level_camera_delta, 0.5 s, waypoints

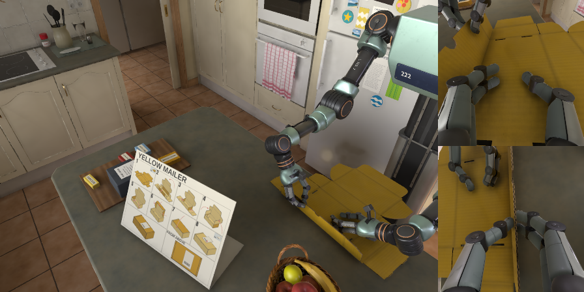R 267 882 755, 39 81 -43, -83 11 -55, 0, tips 0 -3 144, 12 13 145, -12 12 146. L 391 922 709, -57 43 70, 81 18 56, 35, tips 0 26 145, 12 -26 147, -12 -26 146. Base. Camera 942, -3 63 78, 100 4 0

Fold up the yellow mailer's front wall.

R498501498500501499526t500481501i500513501m500512500 L504518496495500499502t500503501i500500500m500500501 B500500500
